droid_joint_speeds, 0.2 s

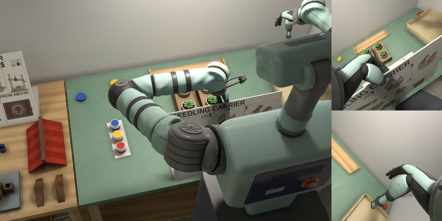R joints 45 58 -31 95 78 -87 58, 556 -306 335, 0 0 -100, 100 5 0, 77, tips 13 -6 105, 18 84 106, 3 84 105. L joints 64 38 -72 123 86 -92 132, 315 -8 263, -44 -33 -84, -89 2 45, 0, tips 12 -33 104, 16 -43 104, 1 -43 105. Torso joints 410. Base. Camera -426 414 1363, 57 -15 -81, -24 -97 1

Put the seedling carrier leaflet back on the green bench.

[0.00, 0.00, 0.00, 0.00, 0.00, 0.00, 0.00, 0.05, 0.000, 0.000, 0.000, 0.000, 0.000, 0.000, 0.000, 0.000, 0.000, -0.02, -0.06, 0.07, -0.50, 0.33, 0.19, -0.52, 1.00, 0.000, 0.000, 0.000, -0.002, -0.005, 0.007, 0.000, 0.000, 0.000, 0.000, 0.000, 0.000, 0.00]
